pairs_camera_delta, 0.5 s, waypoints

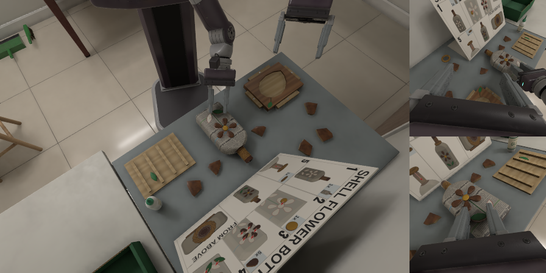R 42 -88 694, -4 98 21, -100 -5 5, 35. L 238 -221 557, -17 95 26, -92 -25 30, 94. Base. Camera 675, -2 -39 -92

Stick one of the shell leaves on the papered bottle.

R: position x=+0 y=+0 z=+3 rotation rx=+0.0 ry=+0.0 rz=-0.2 grip=+10 | L: position x=+0 y=-1 z=+0 | base forward=+0 left=+0 turn_left=+0.0
